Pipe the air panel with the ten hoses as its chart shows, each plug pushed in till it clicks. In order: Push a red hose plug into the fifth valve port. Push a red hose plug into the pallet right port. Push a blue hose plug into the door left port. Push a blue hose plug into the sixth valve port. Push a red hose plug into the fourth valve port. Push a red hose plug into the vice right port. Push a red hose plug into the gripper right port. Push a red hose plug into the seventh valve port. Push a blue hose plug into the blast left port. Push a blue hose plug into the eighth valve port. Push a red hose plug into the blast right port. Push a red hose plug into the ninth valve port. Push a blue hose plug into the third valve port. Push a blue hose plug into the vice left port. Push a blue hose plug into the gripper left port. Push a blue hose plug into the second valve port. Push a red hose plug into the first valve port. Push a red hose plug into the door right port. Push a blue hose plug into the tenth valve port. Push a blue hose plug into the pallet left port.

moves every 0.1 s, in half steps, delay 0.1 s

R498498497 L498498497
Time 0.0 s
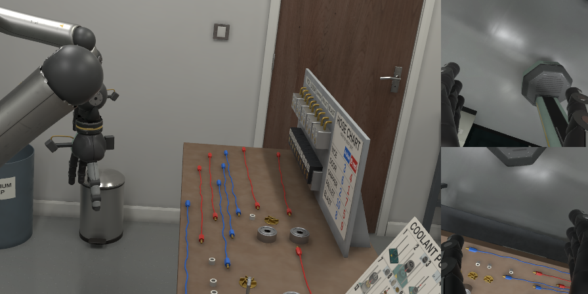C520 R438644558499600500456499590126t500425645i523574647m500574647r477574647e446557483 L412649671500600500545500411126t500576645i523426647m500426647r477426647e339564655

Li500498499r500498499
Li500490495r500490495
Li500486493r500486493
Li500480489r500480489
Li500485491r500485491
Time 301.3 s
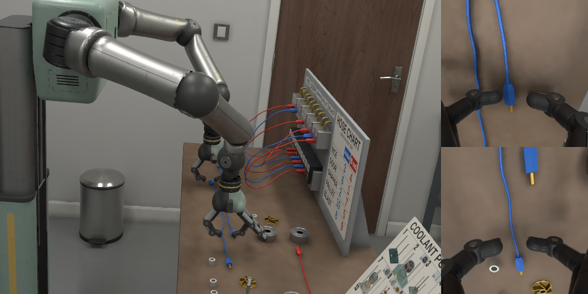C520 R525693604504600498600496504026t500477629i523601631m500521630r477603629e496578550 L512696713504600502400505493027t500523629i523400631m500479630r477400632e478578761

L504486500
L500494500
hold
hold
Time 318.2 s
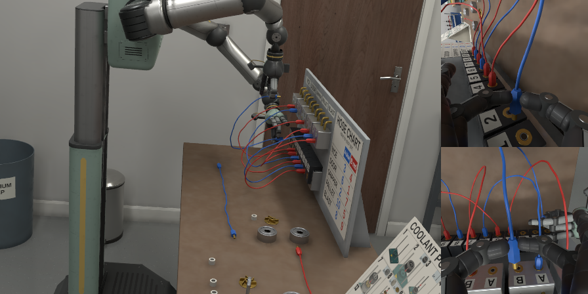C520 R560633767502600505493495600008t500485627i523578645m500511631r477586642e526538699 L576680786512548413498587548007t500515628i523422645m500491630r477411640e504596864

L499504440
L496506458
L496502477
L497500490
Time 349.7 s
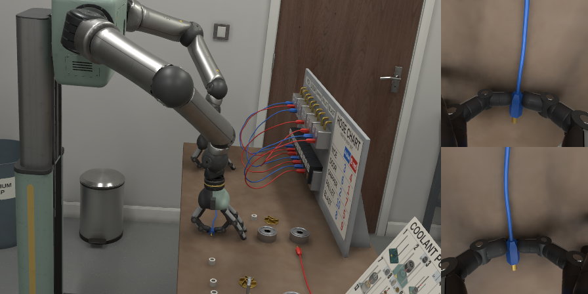C520 R516704627507600498600493495008t500484628i523591638m500510628r477590638e481583580 L509703753505600504404506471008t500516628i523406636m500491628r477407637e479588805

hold
L494504501
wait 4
R493500500 L495500499
R493492500 L495492499t500484488i500505504m500522487r500506504
R492472507501496502500t500517488i500493504m500478488r500493504 L493474497498504501500
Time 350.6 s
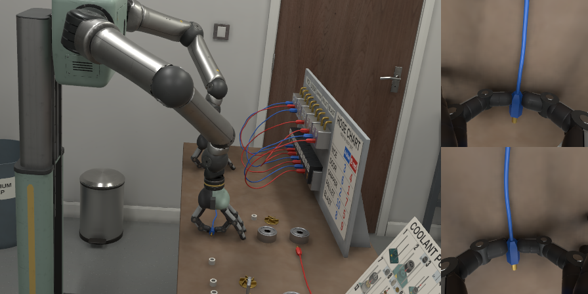C520 R515703628506600498600494495008t500484628i523589639m500510628r477588640e481583580 L508702753505600504404505471008t500516628i523407638m500491628r477409638e479587805

R494446513503490501500i500493504r500493504 L494454494496510498500
R493422523503480498500i500494503r500493503 L493438492495520491500r500504502
R488406535506468494500e496450486 L490430492491532485500e474458539
R487398545507460491500t500517487i500495503m500478487r500496502e495444487 L489428490488540479500
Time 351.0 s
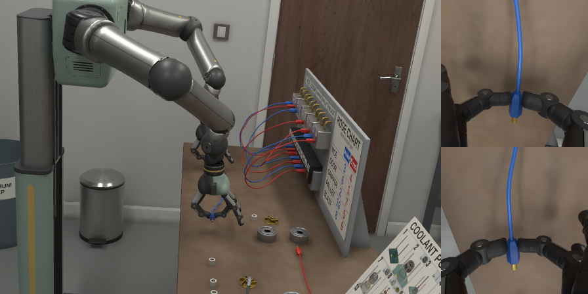C520 R514688633509600502599491511008t500484628i523581643m500510629r477579644e479574576 L507690751511599498402511486008t500516628i523413641m500490628r477415642e475580812

R488398547506456490500 L489432493488542477500m500522487r500504502
R489406548508454490500 L489438493488544477500
R486418548508452490500 L490444492488544477500
R488424549507450489500 L489450490488544477500t500484488r500503501
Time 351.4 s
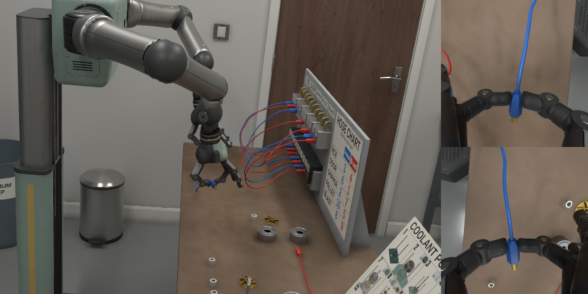C520 R512667644514598512588482543008t500484628i523578645m500510629r477578645e476565572 L505676749526595483406529517008t500516628i523413641m500490628r477418644e462574824

R488428549508450490500e497466499 L488456491488544477500
R489430551508450490500 L489458493487544475500
R489432551507452489500 L489460493487544475500m500522488r500502501
R488430549510452489500 L490460492488546477500
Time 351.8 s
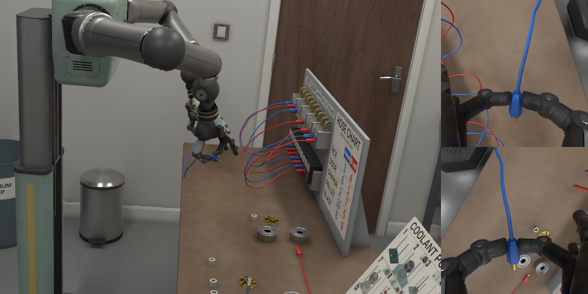C520 R510651655516596523564472571007t500485627i523578645m500510630r477577645e475558572 L503666747534587465423547543008t500516628i523413641m500490628r477421644e446573833

R489432548510450489500 L489458490488546477500
R490442541507456491500 L489458490488546477500
R492452533505466492500t500514490m500476484e503476505 L490460492488544477500
R495470519504480495500 L492464491488540479500
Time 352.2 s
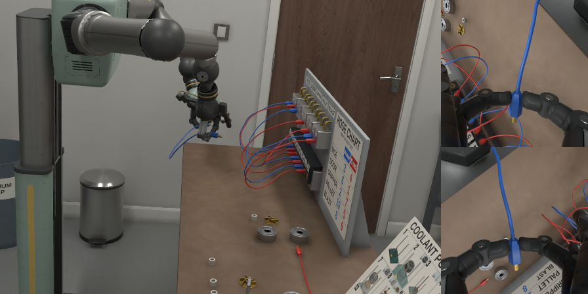C520 R508638665513593533536464586007t500487626i523578645m500511631r477577645e475553573 L501657744533577446451563560008t500516628i523413641m500490629r477422645e434571838

R496486509503492498500 L493468492489536481500
L494478494495524487500
L497488495496512493500
hold
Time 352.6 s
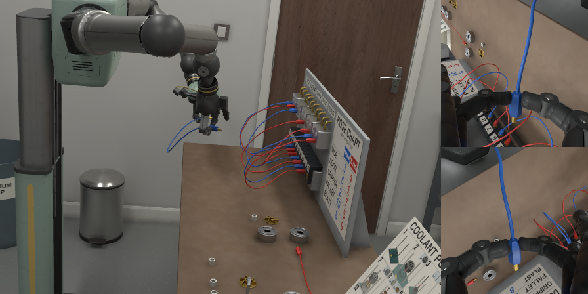C520 R508636666513593535532463587007t500487626i523578645m500511631r477577645e474552572 L500652743529571436470571564008t500516628i523413641m500490629r477422645e430571839

hold
Rt500514491m500475482
hold
hold
B503506500
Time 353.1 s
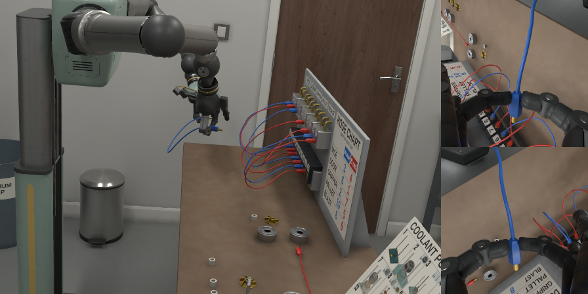C520 R508637666513593535532463587007t500487626i523578645m500511631r477577645e474552572 L501652743529571435470571564008t500516628i523413641m500490629r477422645e430571839

B509516500
B515527500
B521537501
B526545501
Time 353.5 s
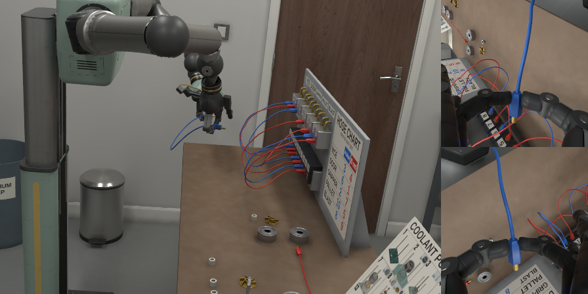C520 R513637676513593536532462587007t500487626i523578645m500511631r477577645e481552584 L506652753529571436470570564008t500516628i523413641m500490629r477422645e436571850

R501498509 B529551501
R498498501t500513492m500475481 B530554501
B530555501
B529552501
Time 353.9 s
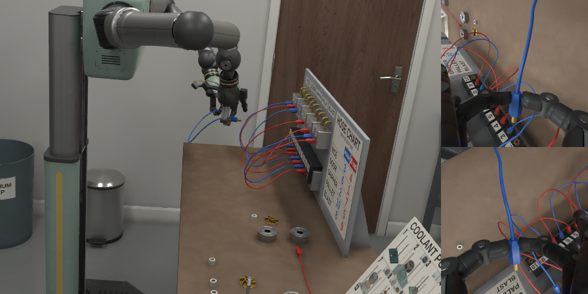C520 R526637702513593535532463587007t500486626i523578645m500511631r477577645e493552608 L518652778529571436470571564008t500516628i523413641m500490629r477422645e448571874

B527547501
Lt500483487m500521489 B523541501
B518533501
B513523500
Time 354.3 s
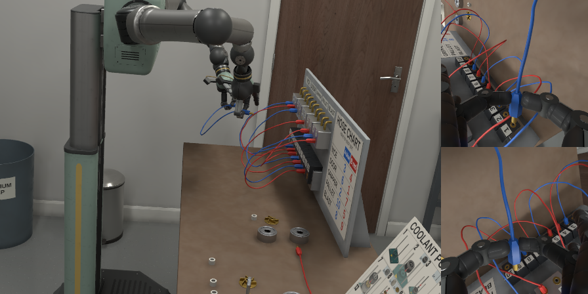C520 R536637722513593535532463587007t500486626i523578645m500511631r477577645e503552627 L528653798529570435469571563008t500515627i523413641m500490630r477422645e457571893

L494496494502500499500 B507511500
Lm500523486
hold
hold
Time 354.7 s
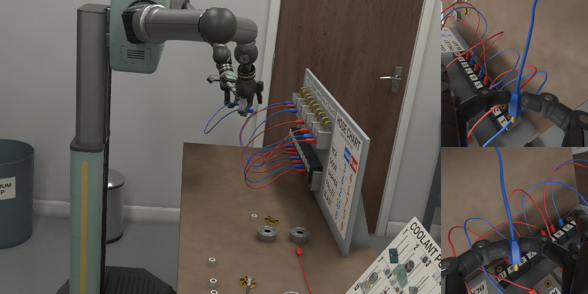C520 R537636723513593535532463587007t500486626i523578645m500511631r477577645e504552629 L529652800530571436470571564008t500515627i523413641m500490630r477422645e458571896

hold
L501502506
hold
hold
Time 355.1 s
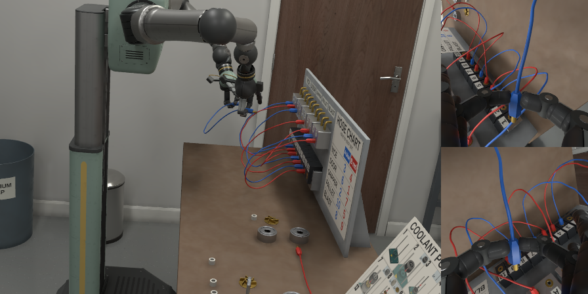C520 R537637724513593535532463587007t500486626i523578645m500511631r477577645e505552630 L529652801530571436469571564008t500515627i523413641m500490630r477422645e458571895

hold
R496498498t500513493m500475480 L496498498
R503498505497498499500 L500500507499502498500
R513496518494492501500 L506502522496504498500
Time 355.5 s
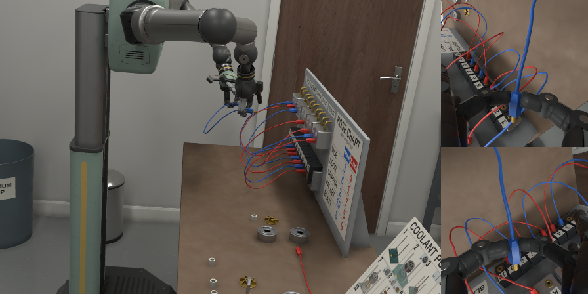C520 R537637724513593534531463588007t500486626i523578645m500511631r477577645e506552631 L529652801530571436470571564008t500515627i523413641m500490630r477422645e458571896

R533494543487484501500 L513510553493510497500
R551490570479474501500 L522516580488514496500
R561488587472468500500 L534524592484518493500
R567488593469466500500e572454667 L547532586483520491500
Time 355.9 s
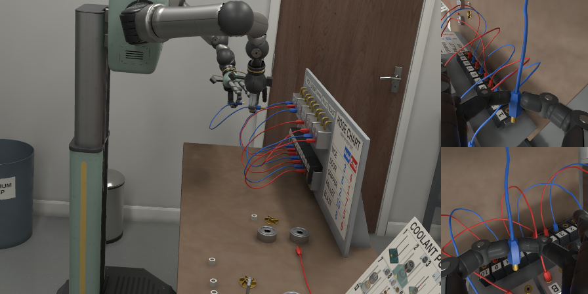C520 R548635737506597522514477596007t500486626i523578645m500510630r477577645e521546653 L535656816525564427479577560008t500515627i523413641m500490630r477422645e455571896

R560490585472468500500e549460664 L564546557484520493500
R550490568477474500500 L579556527486520492500
R531492540486482499500 L588560508486518492500
R515494517495492499500 L592558499487516494500
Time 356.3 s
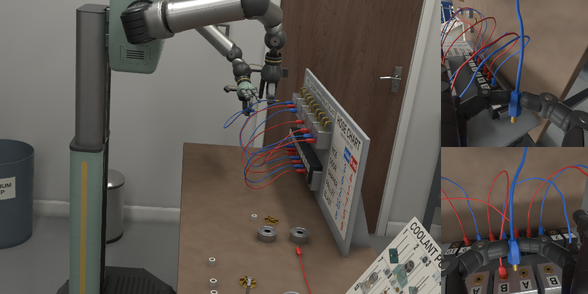C520 R559633753502600506495494600007t500486626i523578645m500510630r477577645e528539683 L552668825516553417493585552008t500515627i523413641m500490630r477422645e475579889

R503496501499498498500 L589552489492512495500
L585544482495506496500
L567532467
L546520449
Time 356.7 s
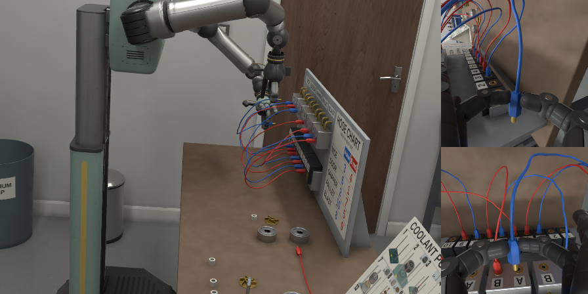C520 R560633754503600505494495600007t500486626i523578645m500510630r477577645e528539684 L570677821511548413498588548008t500515627i523413641m500490630r477422645e494591874

L526512431502498499500
L513504416
L504502409e519506477
L502500410
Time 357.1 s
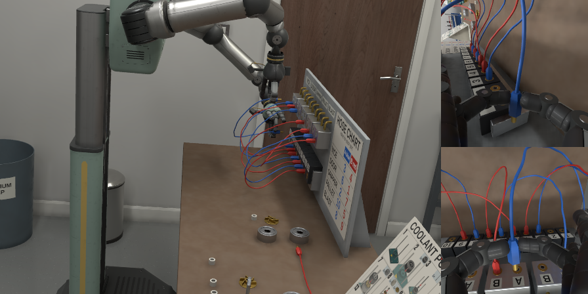C520 R560633754503600505494495600007t500486626i523578645m500510630r477577645e528539684 L574680804512548413498588548008t500515627i523413641m500490630r477422645e499594868

L502502413t500485489m500524485
Rt500513494m500475479 L499504424
L497504441
L498504457
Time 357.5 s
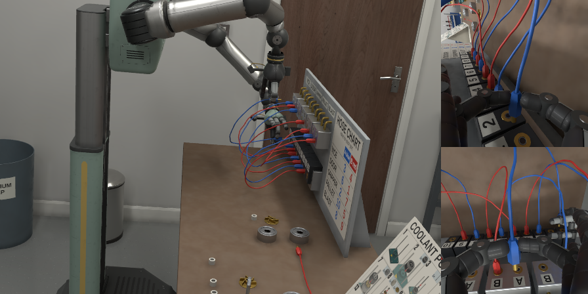C520 R560633754503600506494495600007t500485627i523578645m500510630r477577645e528539685 L575681787512548413498587548008t500515627i523413641m500490630r477422645e502596864

L496502474
Rt500514491m500476481 L496500486
hold
hold
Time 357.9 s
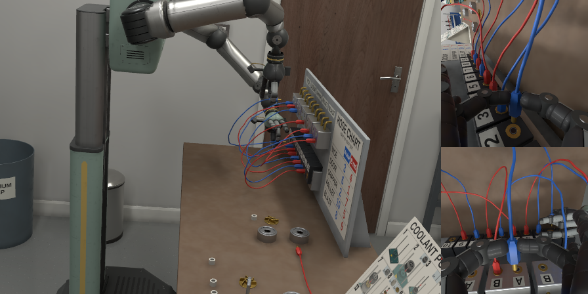C520 R560633754503600505494495600007t500485628i523578645m500510629r477577645e528539685 L575682784512548413498587548008t500515627i523413641m500490630r477422645e502597863

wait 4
R498498497
hold
Rt500515491m500477483
hold
L499498498m500524484
L505496501
L514496503499498503500
L515496502
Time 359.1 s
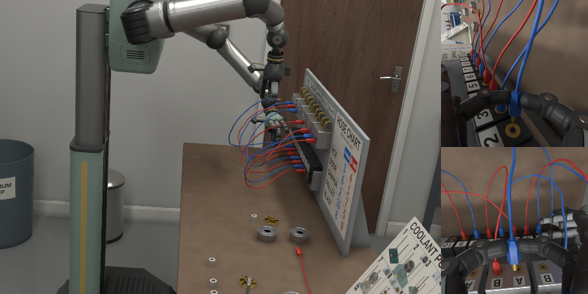C520 R560633754503600505494495600007t500485628i523578645m500510629r477577645e528539684 L576681785512548413498587548008t500515627i523413641m500490630r477422645e503597862

L514498501
L513498495
L511500491
L509502492
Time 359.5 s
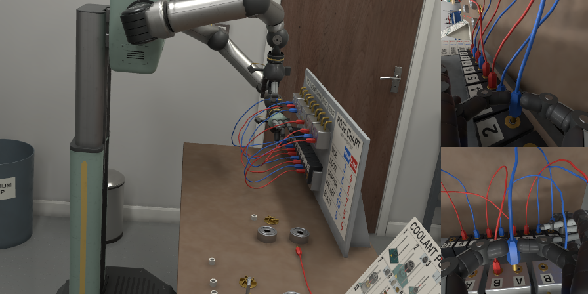C520 R560633754503600505494495600007t500485628i523578645m500510629r477577645e528539684 L579681784512548413497588548008t500515627i523413641m500490630r477422645e505598859

L508502493
L505498497
L505496501
L509494507501498497500
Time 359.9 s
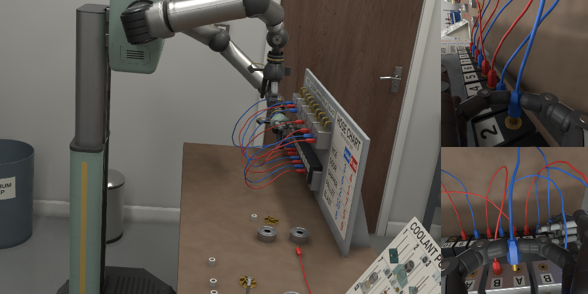C520 R560633754503600505494495600007t500485628i523578645m500510629r477577645e528539684 L581682784512548413496588548008t500515627i523413641m500490630r477422645e506599857

L512492509501496497500
L511492507501496497500
hold
L504496502
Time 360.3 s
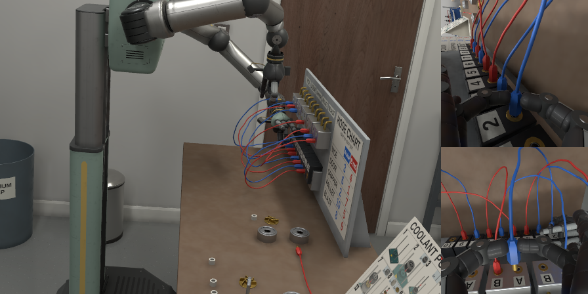C520 R560633754503600506494495600007t500485628i523578645m500510629r477577645e528539684 L582681785514548413497588548008t500515627i523413641m500490630r477422645e506599858

hold
hold
L507496503500494496500
L512494504501490495500
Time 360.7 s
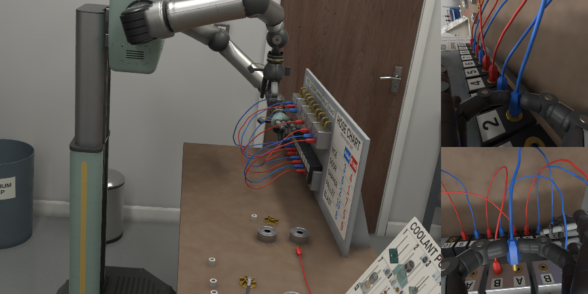C520 R560633754503600506494495600007t500485628i523578645m500510629r477577645e528539685 L582681785515548413497588548008t500515627i523413641m500490630r477422645e505599859

L515492505501492495500
Rt500515490m500477484 L517492506
L521494504
L523496503
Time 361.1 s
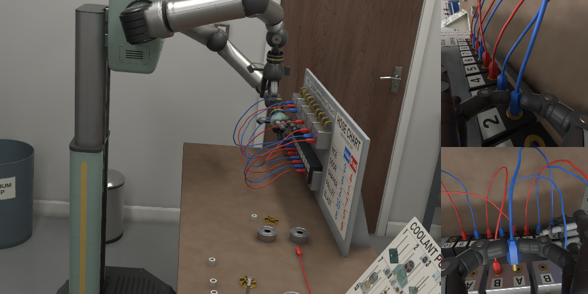C520 R559633754503600506494495600007t500485627i523578645m500510629r477577645e528539685 L583681785519548414497588548008t500515627i523413641m500490630r477422645e504599859

L522494506t500486492m500525481
hold
R499500498 L516492507
hold
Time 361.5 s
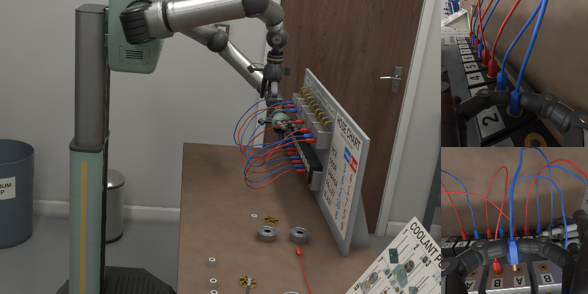C520 R559633754503600506494495600007t500485627i523578645m500510629r477577645e528539685 L584681785519548414497588548008t500515627i523413641m500490630r477422645e505600858

hold
hold
hold
L510494506
L505494504
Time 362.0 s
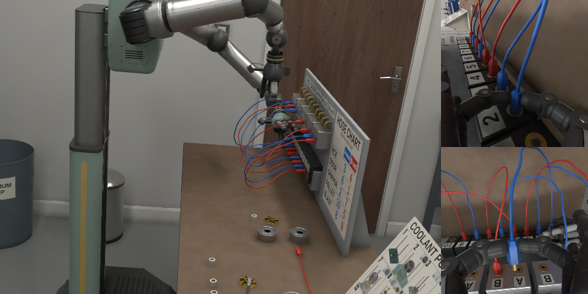C520 R559633754503600506494495600007t500485627i523578645m500510629r477577645e528539685 L584681785519548414497588548008t500515627i523413641m500490630r477422645e504600859

L499496503t500488494m500519487
L498496501500500500500t500496498i500499500m500508496
L498496501t500501500m500501500
L497496502m500501500
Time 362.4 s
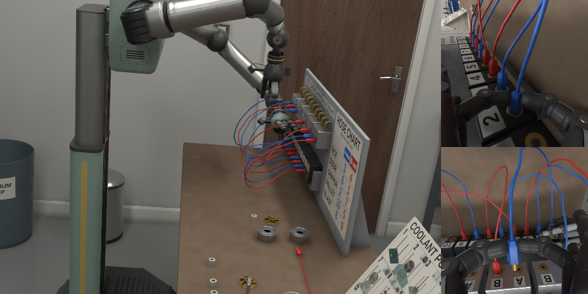C520 R560633754503600505494495600007t500485627i523578645m500510629r477577645e528539684 L584681785520548414497588548009t500516628i523413641m500489630r477422645e504599860

L497494507t500501499m500500499
Rt500515489m500477485 L491488520m500500499
L483482534t500501499
L469478553t500504500i500496498m500494500r500493497
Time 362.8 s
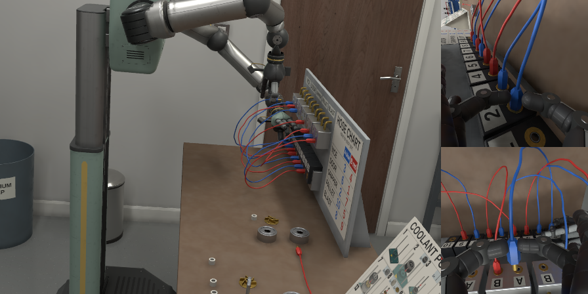C520 R560633754503600506494495600007t500485627i523578645m500510629r477577645e528539684 L583680788520548414497588548011t500517627i523413641m500489630r477422645e502597863

L458476570t500507501i500491493m500490500r500486492e469472549
L449478582t500505501i500490492r500485491e462468553
L446478586i500490492r500487491
L444478585500500500500t500500501i500492494r500488491
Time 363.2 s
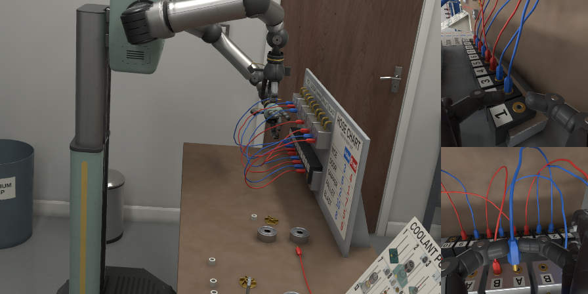C520 R560633754503600505494495600007t500486627i523578645m500510630r477577645e528539684 L574675805520548414497588548025t500523628i523405635m500480630r477409638e492590876

L445474575504496502500t500500501r500491493
L442462555511486510500i500497498r500494495
L443452529516474516500
L442444509523466519500
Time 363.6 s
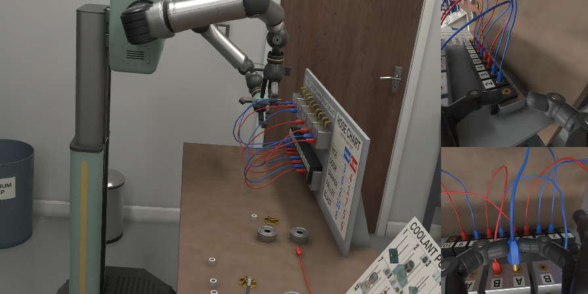C520 R560633754503600505494495600007t500486626i523578645m500510630r477577645e528539684 L562669820525553419488584552026t500523629i523398630m500479630r477399630e476581888

L442438497528462523500r500499499
L444442492529460525500i500498498
L445448491529460525500i500497497
L447452490530458526500
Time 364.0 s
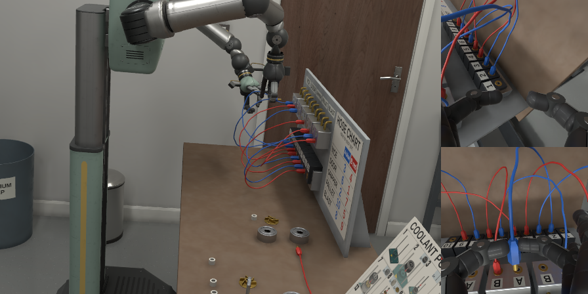C520 R559633754503600506494495600007t500486626i523578645m500510630r477577645e528539684 L549657820535573441457568560026t500523629i523399631m500479630r477398629e462572895

L447452490530458526500i500496496
L445456491529460525500
L448460491528462523500e560470483
L457464491524466521500i500495495e573470478
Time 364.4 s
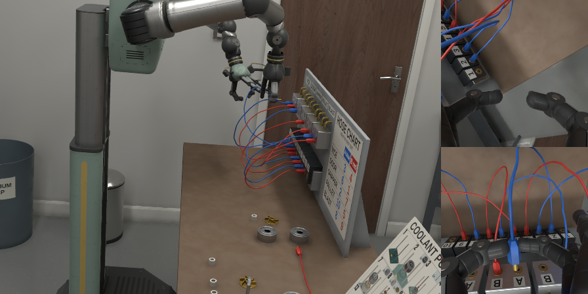C520 R560633754503600505494495600007t500486626i523578645m500510630r477577645e528539684 L538648820534589471428545553026t500523629i523399631m500479630r477398629e466566894

L470472492519474517500
L480486493511486510500i500495494
L491494496505494504500
Rt500514491m500476483 Li500498498
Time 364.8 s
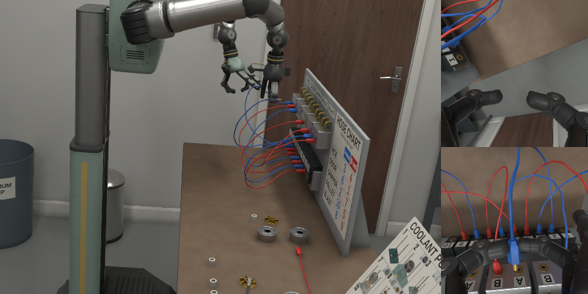C520 R560633753503600506494495600007t500486626i523578645m500510630r477577645e528539684 L532644819529595486416532545026t500523629i523397629m500479630r477398629e474563891

L496496498501500502500i500499499
L498498497
hold
hold
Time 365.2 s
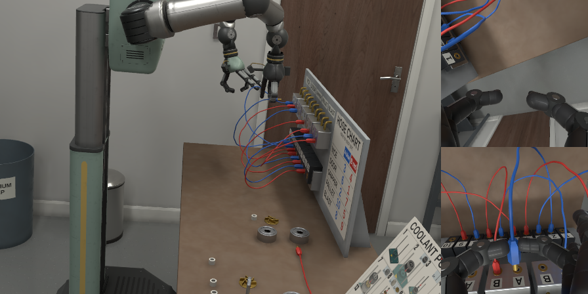C520 R560633754503600505494495600007t500486627i523578645m500510630r477577645e528539684 L532643819528595487416531544026t500523629i523399630m500479630r477398629e475563890

hold
hold
B500502505
B500507519
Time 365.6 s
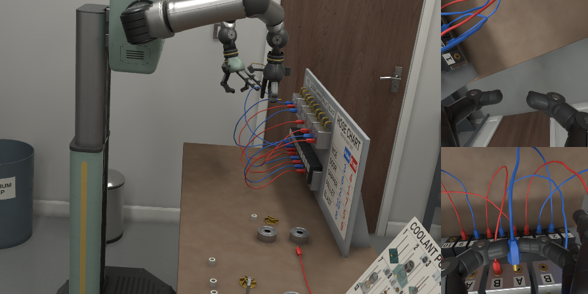C520 R560633754503600506493495600007t500486627i523578645m500510630r477577645e529539685 L532643820528595487416531544026t500523629i523399631m500479630r477398629e475563891

B499514536
Li500497497 B498518547
B498518549
B499515539
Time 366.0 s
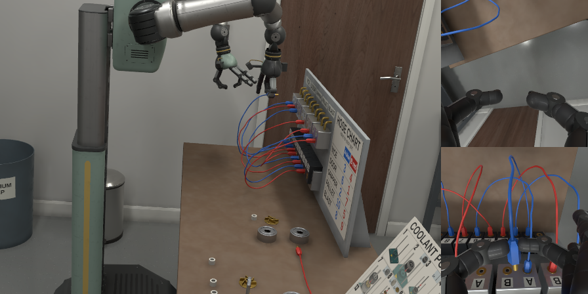C520 R557633779502600506480495598007t500486627i523578645m500510630r477577645e535539706 L521644840529595491411531533026t500523629i523399631m500479630r477398629e455563903

B499508522
hold
hold
hold
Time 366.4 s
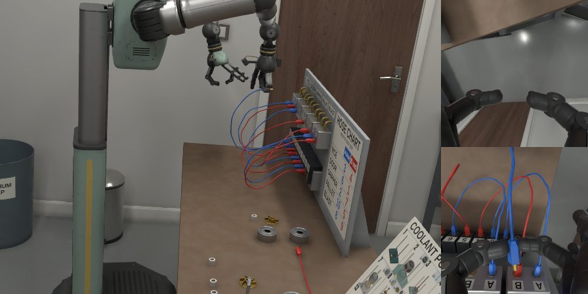C520 R555633785502600506477495597007t500486627i523578645m500510630r477577645e536539711 L517643845530595492410531529026t500523629i523399631m500479630r477398629e450563905

hold
hold
hold
L496498500
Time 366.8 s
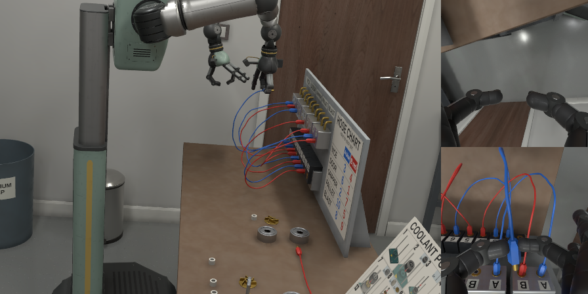C520 R555633786502600506477495597007t500486627i523578645m500510630r477577645e536539712 L517644846530595492409531529026t500523629i523399631m500479630r477398629e449563906

hold
hold
hold
R497498499
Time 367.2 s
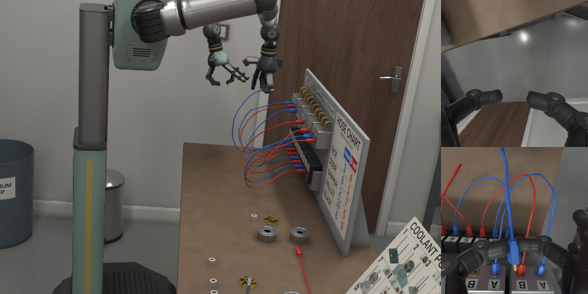C520 R556633785502600506477495597007t500486627i523578645m500510630r477577645e536539712 L517643845530595492409531529026t500523629i523399631m500479630r477398629e449563906

R497498499
R498500489497502499500
R501504471492504498500e498492504
R505510439483510499500e491476505 L498498497
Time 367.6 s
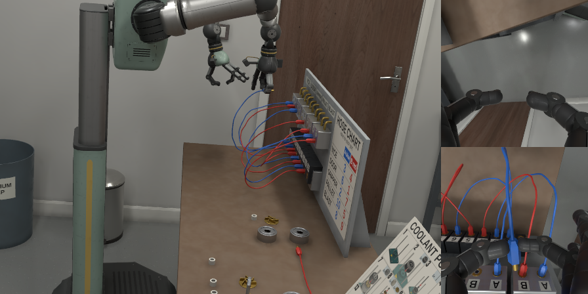C520 R556634783503600503478498598007t500486627i523578645m500510630r477577645e536538712 L517643846530595492409531529026t500523629i523399631m500479630r477398629e449563906

R509514413473516498500e489472509
R515518400470518497500e489474516
R522522403470516497500e495490515
R535528421477512497500e503510517
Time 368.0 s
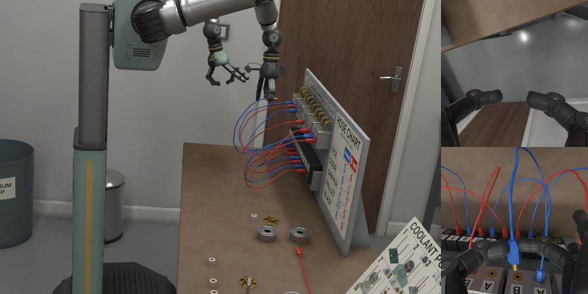C520 R559638763504598481490519598007t500486627i523578645m500510630r477577645e534533713 L517643845530595492410531529026t500523629i523399631m500479630r477398629e449563906

R547536446486508499500
R555540467
R550540482497500499500
R533530489
